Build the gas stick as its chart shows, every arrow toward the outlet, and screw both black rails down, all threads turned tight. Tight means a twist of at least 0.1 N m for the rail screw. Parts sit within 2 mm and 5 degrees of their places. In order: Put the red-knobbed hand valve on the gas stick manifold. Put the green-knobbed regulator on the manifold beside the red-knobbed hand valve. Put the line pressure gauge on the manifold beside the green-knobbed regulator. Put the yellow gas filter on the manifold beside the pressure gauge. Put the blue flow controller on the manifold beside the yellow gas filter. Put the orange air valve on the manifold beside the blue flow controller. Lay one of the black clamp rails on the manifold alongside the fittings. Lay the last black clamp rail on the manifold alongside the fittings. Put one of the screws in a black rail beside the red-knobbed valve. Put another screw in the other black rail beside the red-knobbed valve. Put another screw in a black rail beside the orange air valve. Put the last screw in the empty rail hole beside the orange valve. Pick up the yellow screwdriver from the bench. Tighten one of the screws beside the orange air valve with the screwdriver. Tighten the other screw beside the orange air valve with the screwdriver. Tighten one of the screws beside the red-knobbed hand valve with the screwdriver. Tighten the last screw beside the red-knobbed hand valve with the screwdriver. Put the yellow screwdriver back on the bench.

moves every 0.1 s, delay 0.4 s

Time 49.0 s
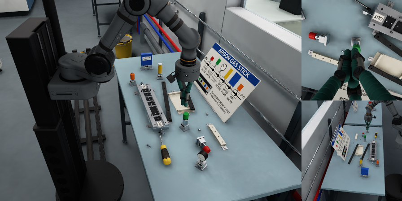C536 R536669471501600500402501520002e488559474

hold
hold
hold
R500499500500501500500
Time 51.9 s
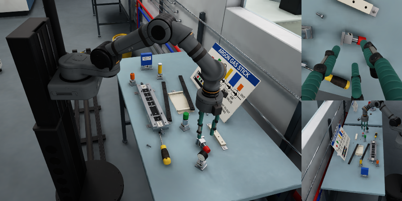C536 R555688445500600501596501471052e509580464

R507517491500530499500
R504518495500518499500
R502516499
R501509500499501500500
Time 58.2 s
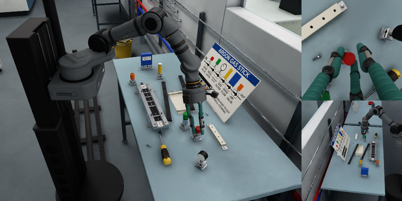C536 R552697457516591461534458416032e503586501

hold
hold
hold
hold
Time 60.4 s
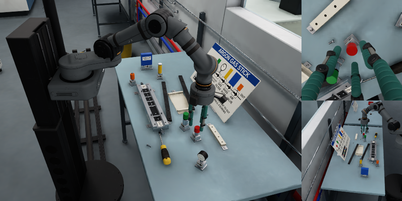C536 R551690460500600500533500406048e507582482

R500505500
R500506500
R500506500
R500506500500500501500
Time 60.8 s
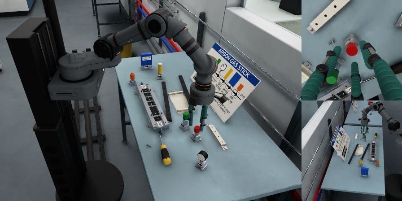C536 R551690460500600500533500406048e507582482

R500505500
R500505500
R500506500
R499506500
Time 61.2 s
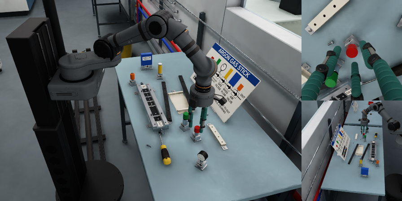C536 R551693461500600500533500406048e508583482

R500505500
R500505500
R500506500
R500506500
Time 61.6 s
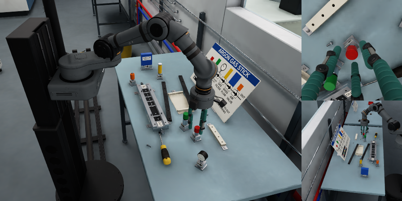C536 R551695460499600500533500406048e509585482

R500505500
R500503500
hold
hold
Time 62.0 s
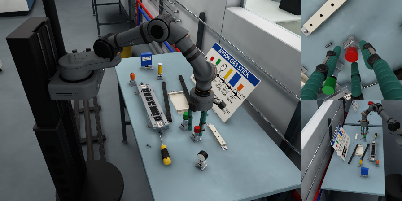C536 R550698461499600500533500406048e509586481

R500500500500500500460
R500501500500500500460
R500500500500500500460
R500500500500500500460
R500500500500500500464
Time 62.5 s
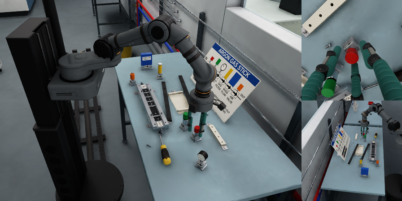C536 R551699461499600500533500406048e510587481

hold
hold
hold
hold
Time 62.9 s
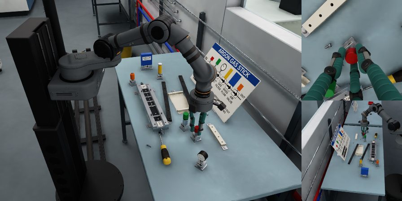C536 R551699460500600500533500406026e510587481

R500500500
hold
hold
R500489500
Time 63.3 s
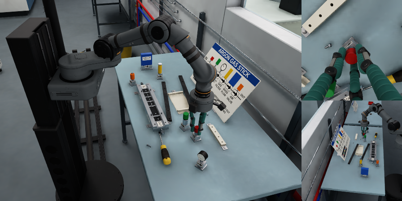C536 R551699460499600500533500406026e510587481

R500476500
R499460500
R498448502500496500500
R494446509500485500500
R490453515500472500500
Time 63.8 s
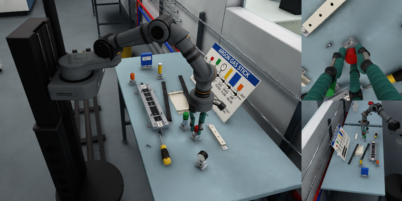C536 R551697460499600500533500406026e509586481

R486471520500462500500
R484488523500456500500
R484498524500454500500
R485501524500454500500
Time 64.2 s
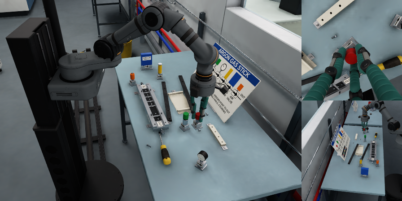C536 R550677462500600500543500409026e503574485

R484502524500454500500
R484502525499453500500
R484501524499453500500
R484501524499454500500
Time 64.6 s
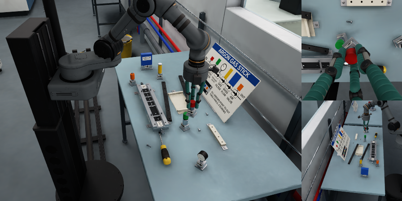C536 R543670471501600500588499452026e496565491

R484501524500454500500
R484501524500454500500
R484501524499454500500
R483502524499454500500
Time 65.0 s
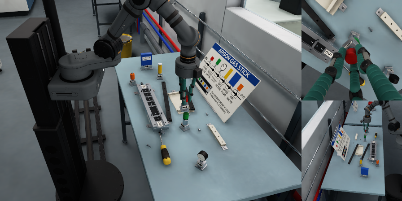C536 R536671482502600500598498522026e491560498

R483502524499453500500
R484501524499453500500
R484501524499454500500
R484501524499454500500
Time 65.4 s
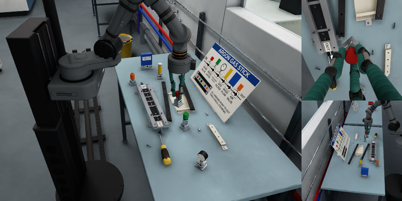C536 R530672493503600500560498580026e486556503

R484501523499454500500
R484501523499454499500
R484502524499454499500
R483502525498454500500
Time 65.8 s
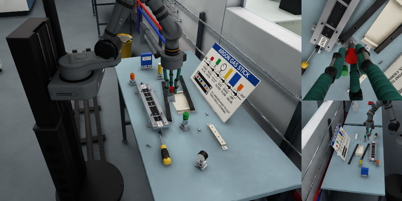C536 R522672504503600501492500600026e481553507

R484501525498454500500e491498513
R484501524498454499500
R484501524498454499500
R484501523498455499500
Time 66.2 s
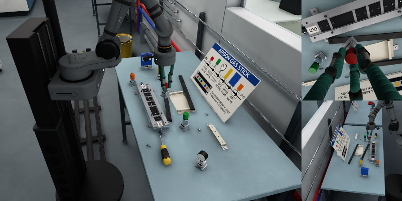C536 R515673514504600501429502571026e477551511

R488501517499465500500
R492500512499476500500
R494500510500481500500
R494500510500482500500
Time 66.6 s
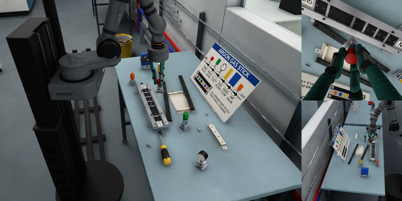C536 R508674525505600501400505507026e473550517

R492500511499479499500e501500496
R488500517498469499500e500500497
R484501521498459499500e497501503
R484501524498455499500e497503504
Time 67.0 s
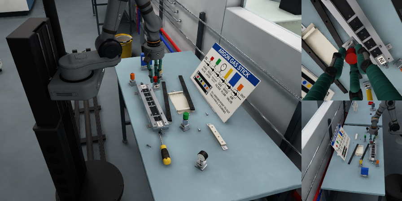C536 R504675531505600501407505464026e471550519

R483502525498454499500e498504502
R484503524498454499500e499507502
R484506522498456499500e499509504
R486515519498463500500e503512513
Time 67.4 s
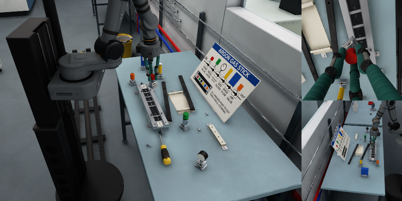C536 R500675538506600501433505426026e471550520

R490522515499472500500e506514518
R495522510500485500500e507515517
R498516503500495500500e505511510
R500508500
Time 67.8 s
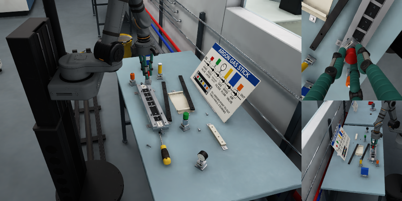C536 R493677549507600501497501400026e470553522

hold
hold
R500499499500500500500
R500501499
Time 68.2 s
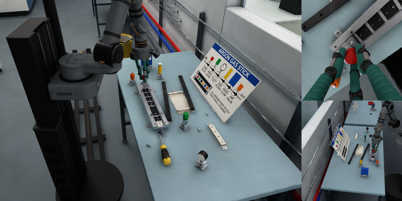C536 R490686553507600501524500403026e473559529

R500503499
R501504499
R501505499500499500500
R500504500
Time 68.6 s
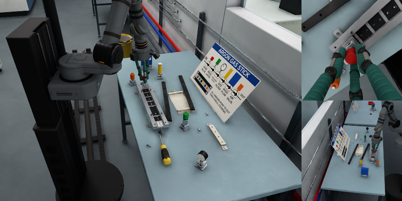C536 R490687553507600502524500403026e473559530

R500503500
R499502499
R498500499
R499500499499500502500
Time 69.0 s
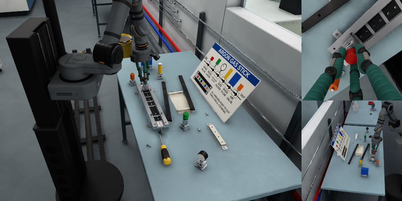C536 R490689553506600502525500403026e474561531

R501501501499500504500
R502502502499500505500
R502502501499500504500
R502502500
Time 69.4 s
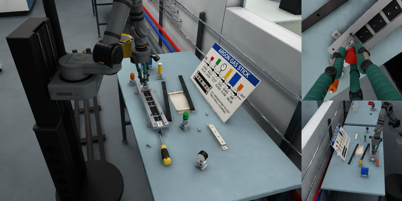C536 R490690553507600502525500403026e474561531

R501503500
hold
R500501500
R500499500
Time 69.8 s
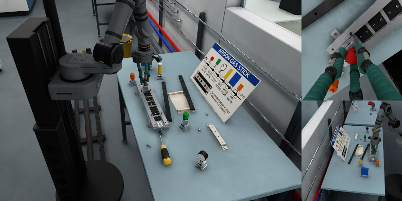C536 R491691553500600500525500403026e478563533

hold
hold
hold
hold
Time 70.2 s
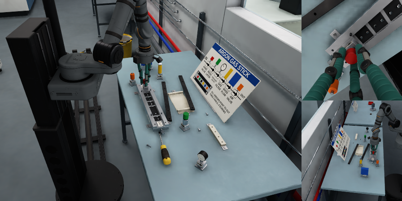C536 R491692553500600500525500403026e479563533

hold
R500500500500500500512
hold
hold
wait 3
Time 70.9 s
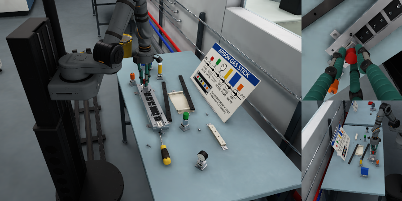C536 R491692553500600500525500403026e478563533

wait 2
R500489500
R500476500
R500461498500501500500
R503455493500504500510
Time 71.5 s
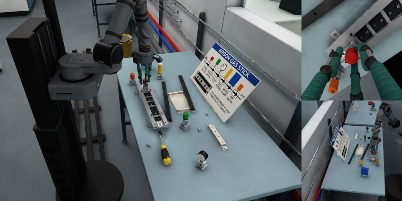C536 R491692553500600500525500403038e478563533

R515468477500516501500
R527487460499528501500
R533500451499533501500
R534505450500535500500
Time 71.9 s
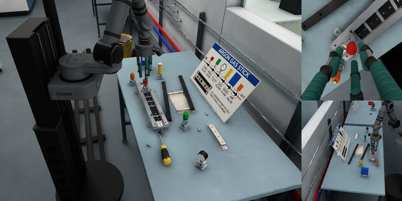C536 R491679553500600500524500403038e474557527

R533506450500535500500
R533506450499534500500
R533506450499535499500
R534506451499535499500
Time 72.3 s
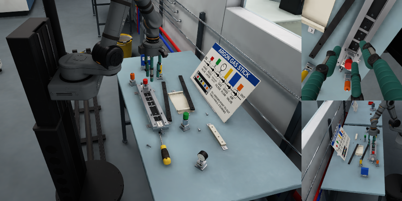C536 R503674535499600500482500402048e475553512

R534505451499534499500
R533505451499534499500
R533506451500534499500
R532506452500533499500
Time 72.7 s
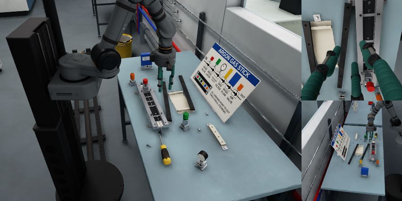C536 R517677514499600500434500425048e483555500

R528506458499529500500
R523507466499524500500
R516510479499516499500
R508512489499508499500
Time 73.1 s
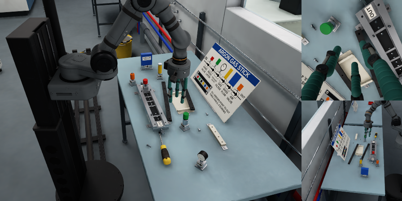C536 R531679492499600501405500468048e491560488

R503508496
hold
hold
hold
